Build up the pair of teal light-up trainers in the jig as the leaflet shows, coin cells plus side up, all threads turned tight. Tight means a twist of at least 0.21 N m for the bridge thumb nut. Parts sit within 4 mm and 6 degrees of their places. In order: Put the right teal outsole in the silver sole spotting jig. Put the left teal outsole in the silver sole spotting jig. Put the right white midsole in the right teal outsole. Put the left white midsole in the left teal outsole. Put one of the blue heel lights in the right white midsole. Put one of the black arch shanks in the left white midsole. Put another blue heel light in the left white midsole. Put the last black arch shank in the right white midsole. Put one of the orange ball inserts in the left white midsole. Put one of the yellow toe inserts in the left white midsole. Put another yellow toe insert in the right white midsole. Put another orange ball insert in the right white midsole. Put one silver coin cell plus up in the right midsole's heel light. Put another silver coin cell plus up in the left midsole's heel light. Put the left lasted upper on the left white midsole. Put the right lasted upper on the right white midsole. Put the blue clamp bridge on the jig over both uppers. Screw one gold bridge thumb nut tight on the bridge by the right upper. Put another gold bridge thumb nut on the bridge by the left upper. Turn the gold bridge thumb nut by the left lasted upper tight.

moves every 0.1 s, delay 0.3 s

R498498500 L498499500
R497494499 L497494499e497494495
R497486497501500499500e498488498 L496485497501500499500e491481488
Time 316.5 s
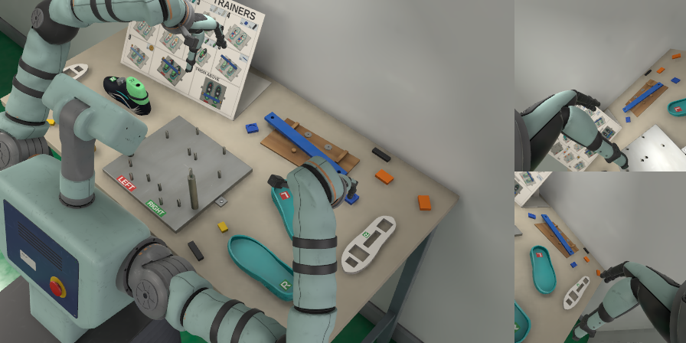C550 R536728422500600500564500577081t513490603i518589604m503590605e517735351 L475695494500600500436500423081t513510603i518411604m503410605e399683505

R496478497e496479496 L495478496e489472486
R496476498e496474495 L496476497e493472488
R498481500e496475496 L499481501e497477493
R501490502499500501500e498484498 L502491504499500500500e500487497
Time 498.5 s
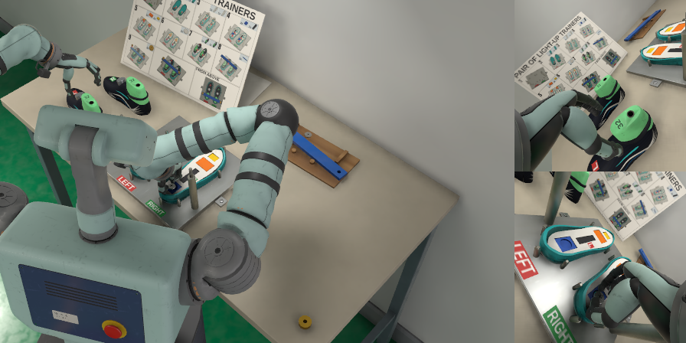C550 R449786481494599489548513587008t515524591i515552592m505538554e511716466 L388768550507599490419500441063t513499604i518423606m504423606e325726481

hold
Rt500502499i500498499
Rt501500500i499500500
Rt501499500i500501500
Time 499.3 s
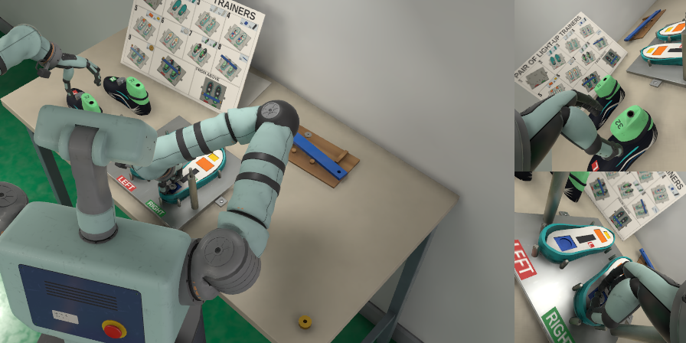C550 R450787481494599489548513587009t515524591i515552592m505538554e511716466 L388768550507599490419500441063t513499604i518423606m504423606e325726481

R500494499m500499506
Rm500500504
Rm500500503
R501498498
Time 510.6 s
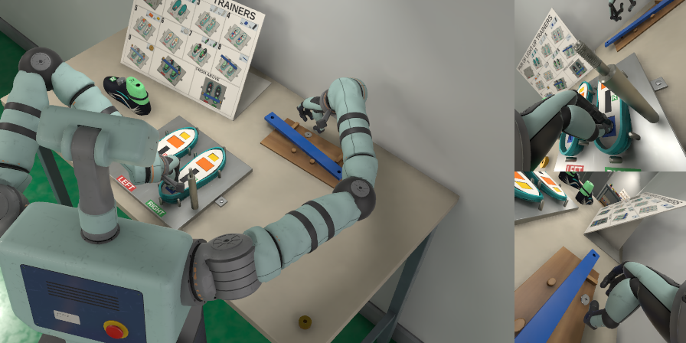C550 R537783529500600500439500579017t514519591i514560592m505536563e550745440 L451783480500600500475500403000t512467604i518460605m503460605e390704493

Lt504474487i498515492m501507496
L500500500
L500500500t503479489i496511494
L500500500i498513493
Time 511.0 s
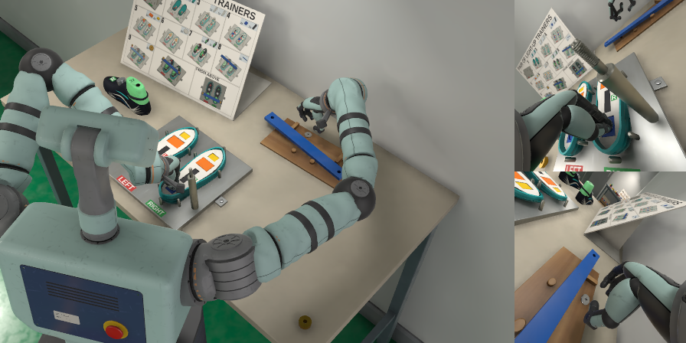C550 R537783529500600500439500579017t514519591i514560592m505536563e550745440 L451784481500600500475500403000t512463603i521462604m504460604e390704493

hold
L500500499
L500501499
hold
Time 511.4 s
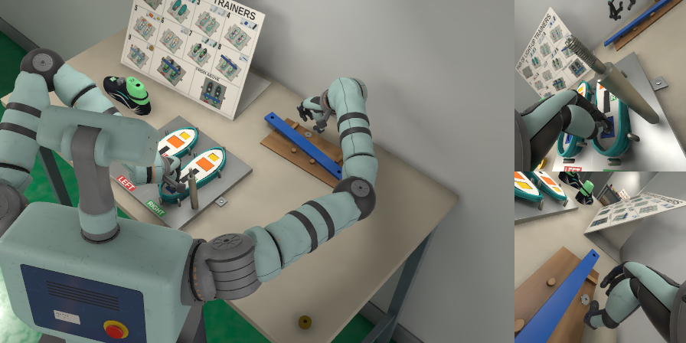C550 R537783529500600500439500579017t514519591i514560592m505536563e550745440 L451784481500600500475500403000t512461602i517462604m506460604e390705493

hold
Lt503486493i499508496m498504498
Lt501494497i500503499m497501500
Lt500502500i501497501m497498501
Lt500503500i501497501m499498502
L498494499i501499501m499499502
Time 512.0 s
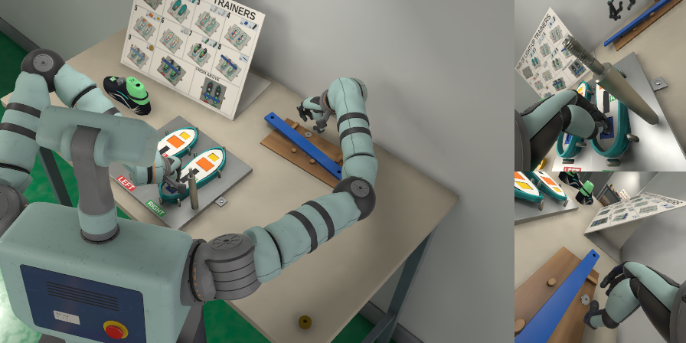C550 R537783529500600500439500579017t514519591i514560592m505536563e550745440 L452784481500600500475500403000t511461602i518462604m505460604e390705493

L496485498500500499500i501498501m499498502
L496480498t500502500
L496479497m500499500
L497483497
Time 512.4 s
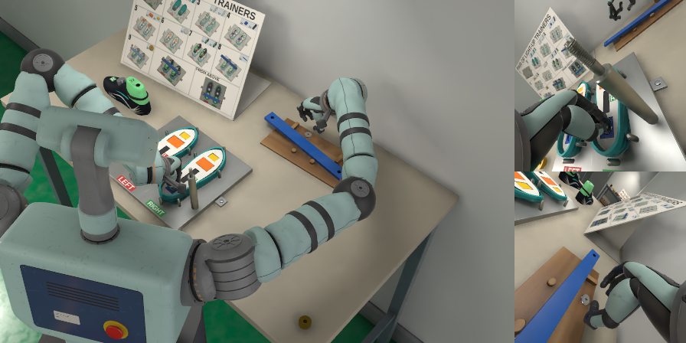C550 R537783529500600500439500579017t514519591i514560592m505536563e550745440 L451783481500600500475500403000t511462602i519459605m502459606e389703492

hold
hold
Lt501500500
Lm501501499
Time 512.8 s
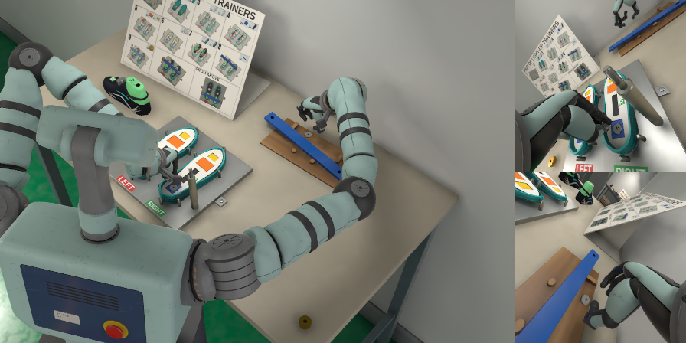C550 R537782529500600500439500579017t514519591i514560592m505536563e550745440 L450775480500600500475500403000t510464602i519459605m502458606e386698491

L499501499
L500506499t501500501i500501500
L500511500
L500514501t501499501
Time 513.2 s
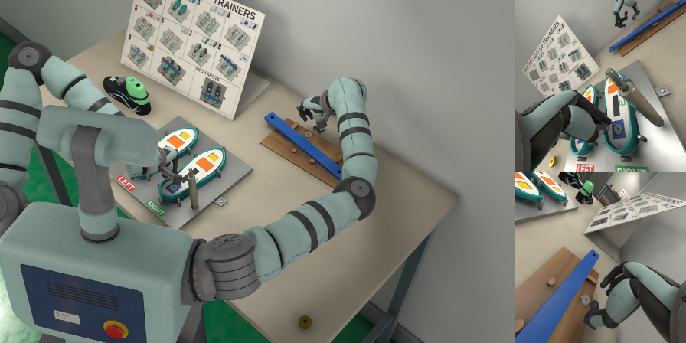C550 R537783529500600500439500579017t514519591i514560592m505536563e550745440 L451776480500600500475500403000t511464602i519459605m503458606e386699491

L501512501t501499500
L500509499
L499505499i499501500
Lm500502499
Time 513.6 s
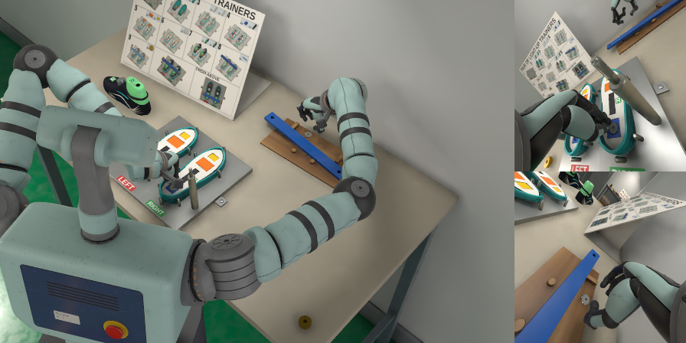C550 R537783529500600500439500579017t514519591i514560592m505536563e550745440 L451781481500600500475500403000t511463603i520459605m503457606e389703492

hold
hold
L499499499
L499500499m501502499
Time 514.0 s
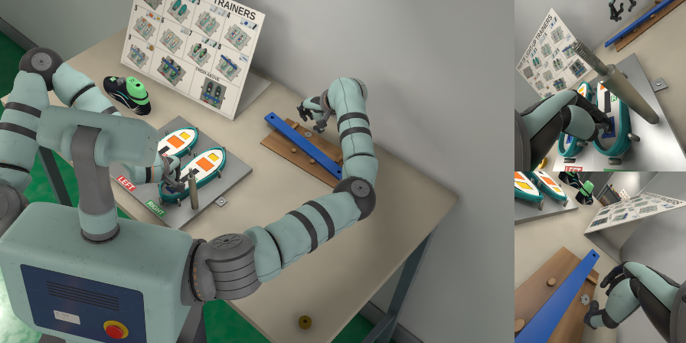C550 R537783529500600500439500579017t514519591i514560592m505536563e550745440 L451783481500600500475500403000t511463602i519459605m503458605e390704493

hold
L499500499
L499501499
L498501499
L498501499
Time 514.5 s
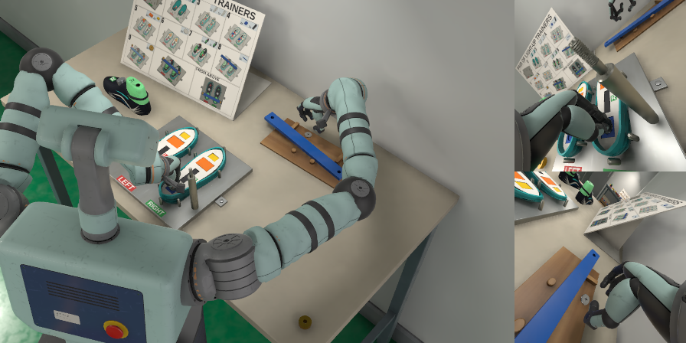C550 R537783529500600500439500579017t514519591i514560592m505536563e550745440 L451784481500600500475500403000t511464602i519459605m504458605e390704493

hold
L498501499m500501500
hold
L497501500
Lt501499500
L498501499500500500500
hold
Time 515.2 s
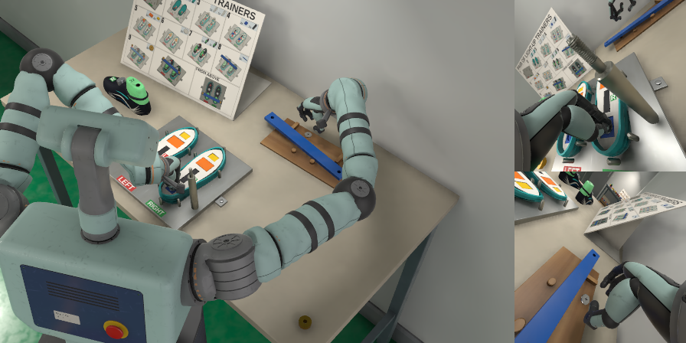C550 R537783529500600500439500579017t514519591i514560592m505536563e550745440 L451784481500600500475500403000t511464603i519459605m504459605e390705493

Lt501499499
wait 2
Li501500500
Lt501499500
L498494499
L497486498m499500501
L497480497i500499500
L497479496
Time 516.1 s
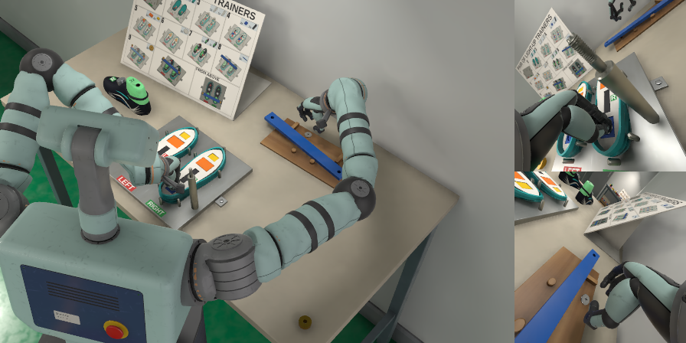C550 R537783529500600500439500579017t514519591i514560592m505536563e550745440 L451784481500600500475500403000t511465602i519460605m504459605e389704493

L498484497m501501499
L499492499m501501499
hold
hold
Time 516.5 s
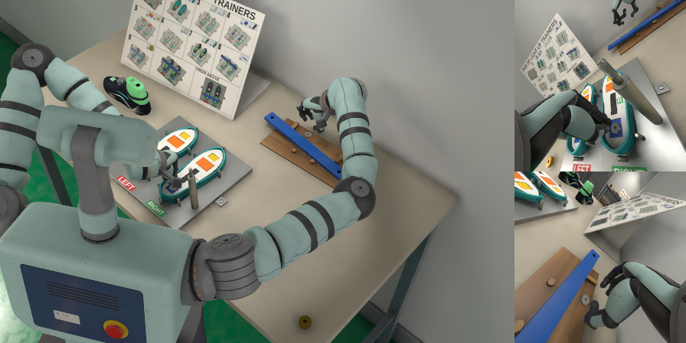C550 R537783529500600500439500579017t514519591i514560592m505536563e550745440 L450776480501600500475500403000t511465602i519460605m503459606e386698490

hold
L499504499
L500510499
L501512500
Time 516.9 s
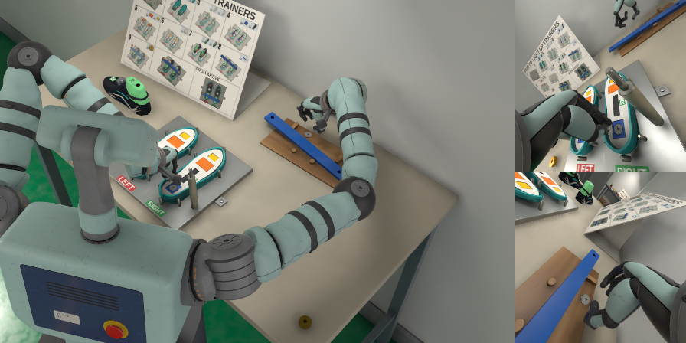C550 R537783529500600500439500579017t514519591i514560592m505536563e550745440 L450776480500600500475500403000t511465603i519461605m503458605e386698490

L501512501
L500511500
L499508499
hold
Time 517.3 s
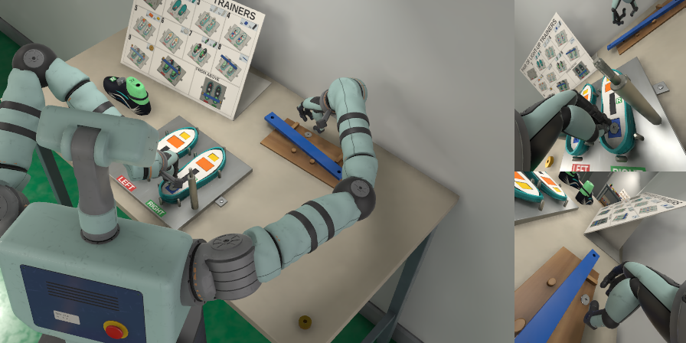C550 R537783529500600500439500579017t514519591i514560592m505536563e550745440 L451780481500600500475500403000t511465603i519461605m503458605e389702492

hold
hold
L499499499
L499500499t501500499
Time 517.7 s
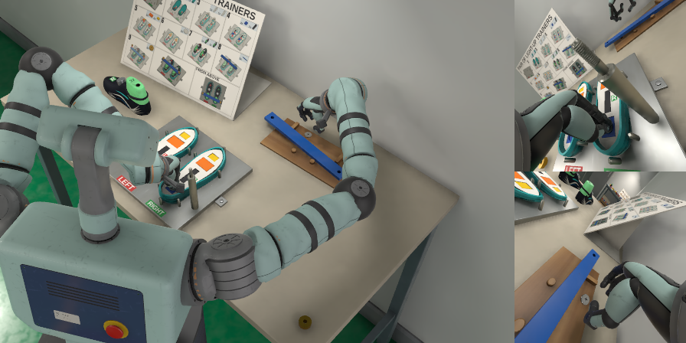C550 R537783529500600500439500579017t514519591i514560592m505536563e550745440 L451783481500600500475500403000t511465603i519461605m503458605e390703492

hold
hold
L498500499
L498500500
L499500500
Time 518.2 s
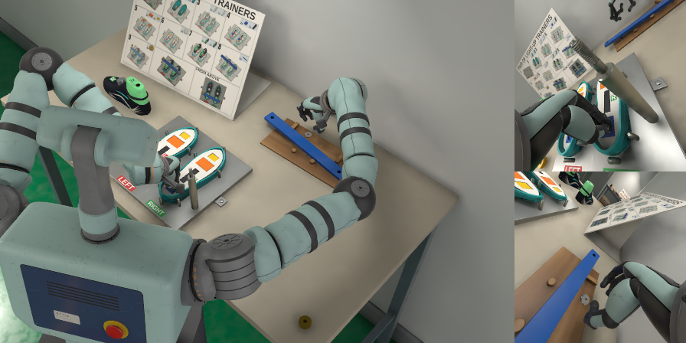C550 R537783529500600500439500579017t514519591i514560592m505536563e550745440 L451784481500600500475500403000t511465602i519461605m503459605e390703492

hold
L498500499
L498501500
L498501500
Lt501498500
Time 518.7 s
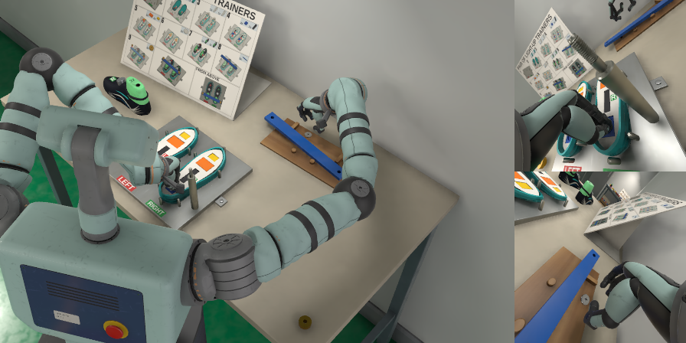C550 R537783529500600500439500579017t514519591i514560592m505536563e550745440 L451784481500600500475500403000t511466602i519461605m504460604e390704493

L498501499
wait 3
L498490498
L497481497500500501500
L498478497
L499481497
L499488499
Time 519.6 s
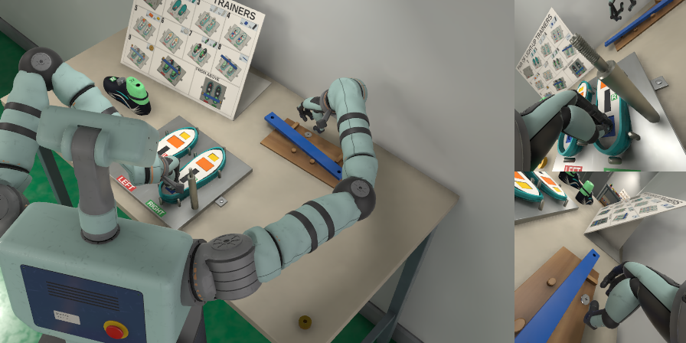C550 R537783529500600500439500579017t514519591i514560592m505536563e550745440 L451782481500600500475500403000t511465602i519460605m504459605e389701491

hold
hold
hold
R498506501
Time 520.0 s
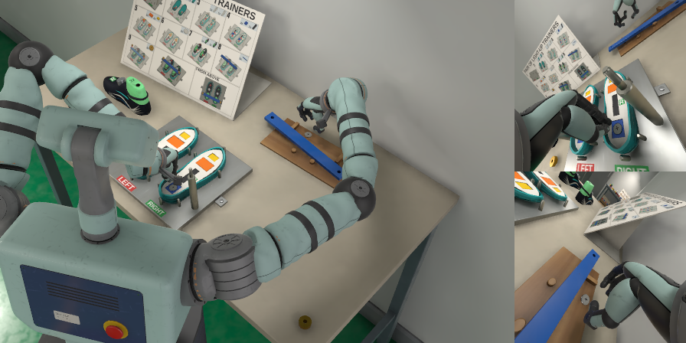C550 R537783529500600500439500579017t514519591i514560592m505536563e550745440 L450776480500600500475500403000t511465602i519460605m504459605e387697490

R498514503
R498519503
R498521502
R499518501
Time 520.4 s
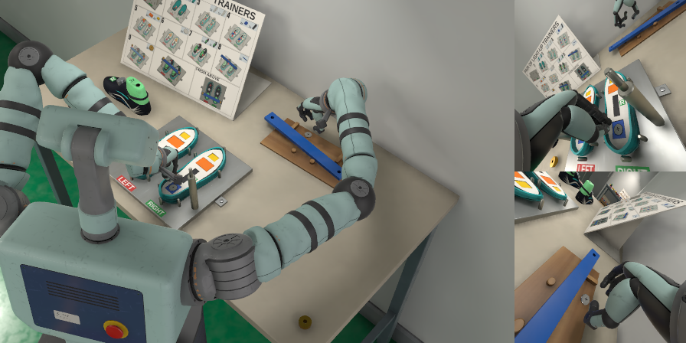C550 R537785530500600500439500579017t514519591i514560592m505536563e549747440 L450776480499600500475500403000t511465602i519460605m504459605e387697490

R498512500
R499505498
R499501498
hold
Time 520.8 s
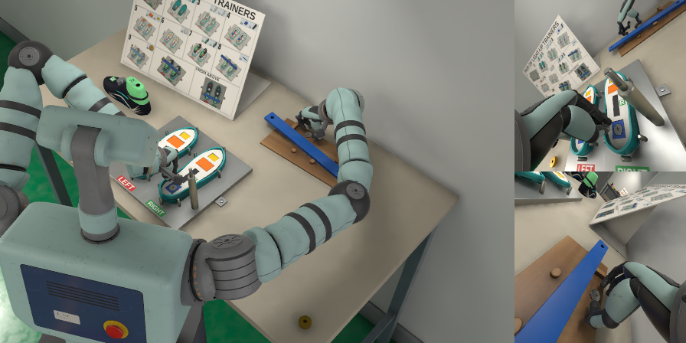C550 R537794531500600500439500579017t514519591i514560592m505536563e548751441 L450776480499600500475500403000t511465602i519460605m504459605e387697490

L499499499
Rt500503500i500497500
Rt500505500i500495500
Lt501498500
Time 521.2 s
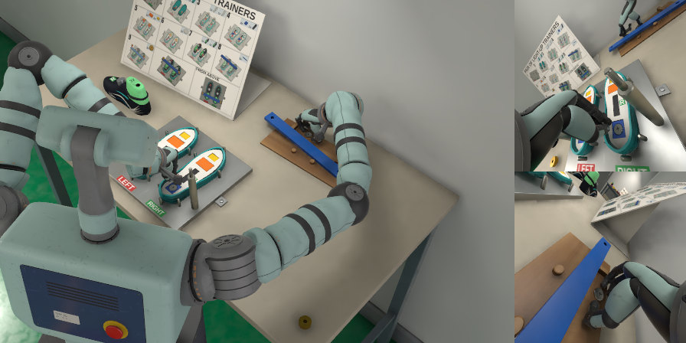C550 R537795531500600500439500579017t514519591i514560591m505536563e548751441 L450776480499600500475500403000t511465602i519460605m504459605e387697490

Ri500495501 Li499500500
Rt500502500i500496501
Ri500496501
R499499499t500502500i500495500
Rt500499499i500499499
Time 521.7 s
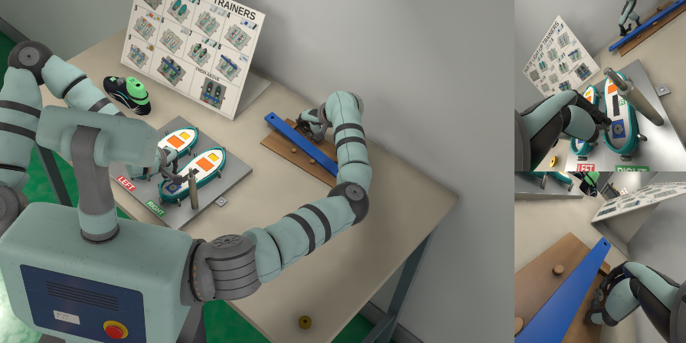C550 R537795531500600500439500579009t514524591i515554591m505536563e548751441 L450776480499600500475500403000t511465602i519459605m504459605e387697490

Rt500502498i500497498m500500498
Ri501497498m500500497
Rt501504499i501496499
Rm500500497
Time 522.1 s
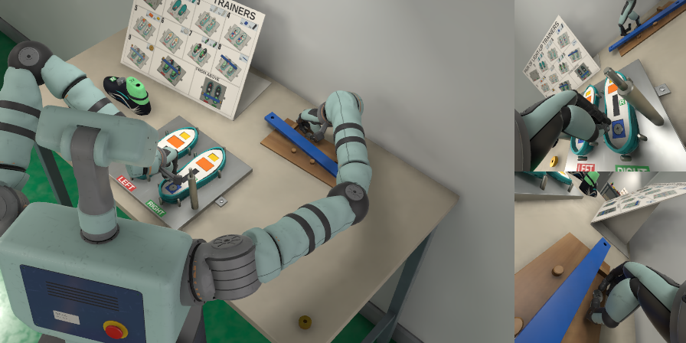C550 R537795531500600500439500579008t514524591i515552592m505536563e548751441 L450776480499600500475500403000t511464603i519459605m504458605e387697490

Rm500500497
Rt500503499
Rm500500497
L499497499t501499500i500501500
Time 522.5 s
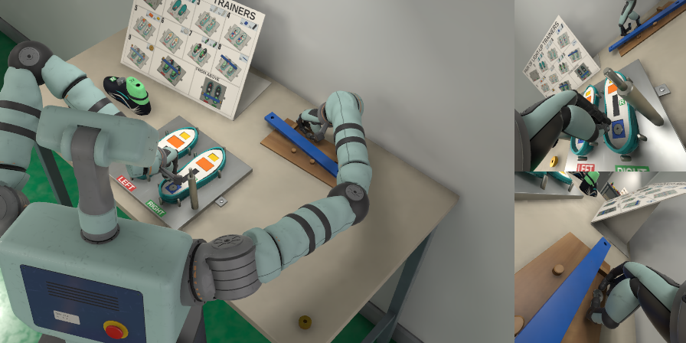C550 R537795531500600500439500579008t515524590i515552592m505536559e548751441 L450776480499600500475500403000t511464603i519459605m504458605e387697490

R499496499 L498489500500501500500t501508501i501493502m500492501
R499493499m500501498 L496479502t501524502i502476503m500480502
R498488499 L489470510499503499500t501533501i502466501m500467500
R498485499 L481465519499506499500t500528500i501471499
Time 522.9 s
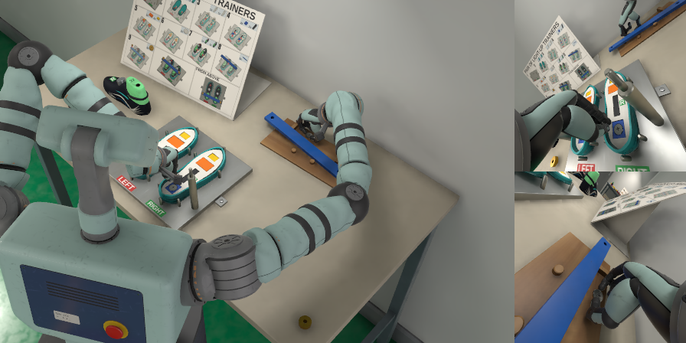C550 R537795531500600500439500579008t515524590i515552592m505536556e548751441 L450774480499600500474500403000t511465603i519458606m503457606e386696489

R496482499 L471475530500508498500i498482497
R495480498500501500500 L464488538500511498500i498490497m500493499
R492479497500502500500 L461495542499512498500t500502500
R489478496500503500500 L461498543499512498500i499498498
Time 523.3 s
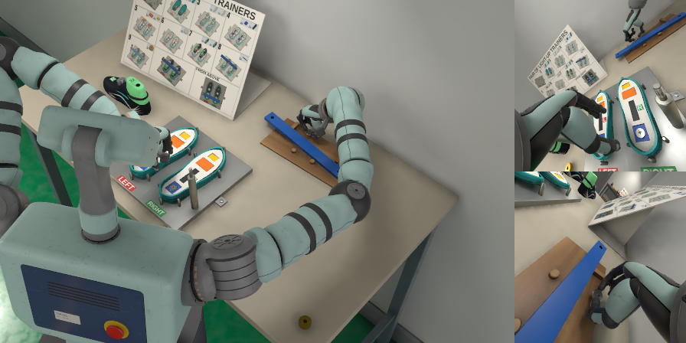C550 R537789531500600500439500579008t515524591i515552592m505537554e549749441 L443761489501600499466500406058t512497604i520427608m503426606e366696489

R486478495499505500500 L461499542500512499500
R482481493499506500500 L461499542500512499500
R478486492500506500500 L461499542499512498500
R476490493500507500500 L461499542499512498500
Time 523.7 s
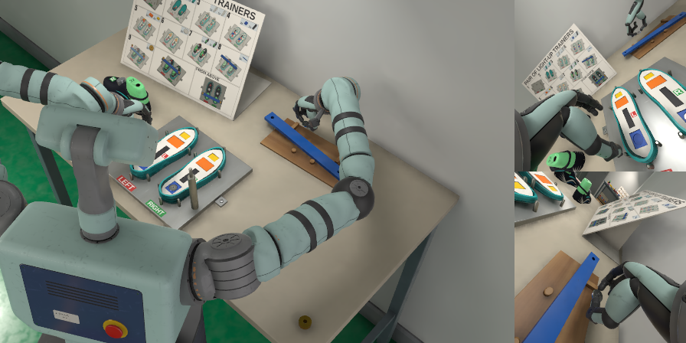C550 R532781530500600499443501582008t515524591i515552592m505537554e550744439 L426761508504600497449499414063t512499604i518423605m503423606e338709485

R475493493499508500500 L462499542500512499500
R475495492499508500500e500491501 L462499543500513499500
R475496492499507500500 L462499543499513499500
R475496492499507500500 L463500541499512499500
